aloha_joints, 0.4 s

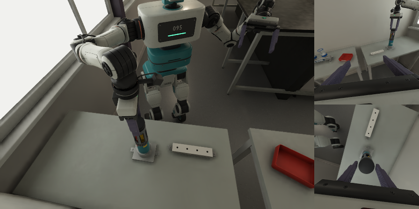R joints 103 40 -84 67 -86 107 -47, 556 -312 1046, 0 0 -100, 96 -26 0, 70. L joints -12 47 65 134 -72 89 -14, 352 331 1113, 70 -57 -42, -62 -78 2, 128. Torso joints 335. Base. Camera 842 -303 1487, -61 15 -78, 29 96 -4
[-0.217, 0.828, 1.136, 2.341, -1.250, 1.546, -0.239, 1.00, 1.796, 0.703, -1.469, 1.165, -1.509, 1.866, -0.823, 0.55, 0.335, 0.000, 0.000, 0.000]

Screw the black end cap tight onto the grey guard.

[-0.216, 0.828, 1.136, 2.341, -1.250, 1.546, -0.239, 1.00, 1.782, 0.704, -1.443, 1.167, -1.524, 1.875, -1.717, 0.55, 0.335, 0.000, 0.000, 0.000]
